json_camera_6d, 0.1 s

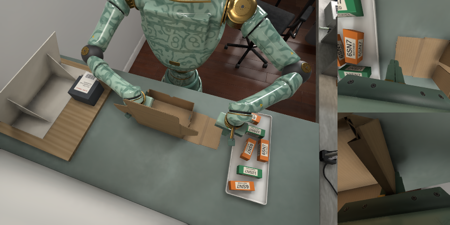R -111 -51 910, 16 7 99, -93 -32 17, 9. L 246 89 786, 4 43 90, -88 -40 23, 0. Base. Camera 820, -4 -43 -90
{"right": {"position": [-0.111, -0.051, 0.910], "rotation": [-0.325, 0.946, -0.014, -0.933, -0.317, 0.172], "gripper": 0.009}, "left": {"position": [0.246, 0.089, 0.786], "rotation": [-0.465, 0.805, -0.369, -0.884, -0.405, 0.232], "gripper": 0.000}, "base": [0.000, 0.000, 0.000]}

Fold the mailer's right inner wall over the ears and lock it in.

{"right": {"position": [-0.112, -0.051, 0.915], "rotation": [-0.337, 0.941, 0.026, -0.929, -0.337, 0.153], "gripper": 0.006}, "left": {"position": [0.260, 0.107, 0.814], "rotation": [-0.368, 0.843, -0.392, -0.929, -0.316, 0.192], "gripper": 0.005}, "base": [0.000, 0.000, 0.001]}
